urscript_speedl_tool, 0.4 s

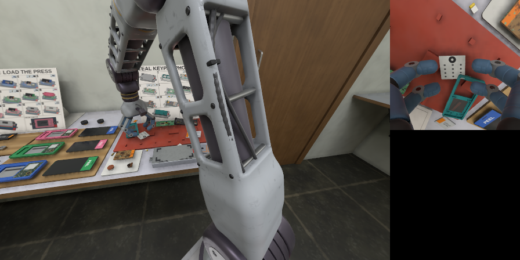R -240 328 476, 1 100 1, -70 1 -71, 43, tips 18 -30 131, 18 30 131, -18 30 131, -18 -30 131. Base. Head -41 34. Camera 368, 0 56 83, 100 0 0

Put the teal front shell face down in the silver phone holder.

speedl(in_tool([-0.001, 0.001, 0.019, 0.00, 0.01, -0.01]), a=5)
rq_move(167)
set_thumb([0.000, 0.000, 0.000])
set_index([0.000, 0.000, 0.000])
set_middle([0.000, 0.000, 0.000])
set_ring([0.000, 0.000, 0.000])
set_base([0.000, 0.000, 0.000])
set_head([0.00, 0.00])
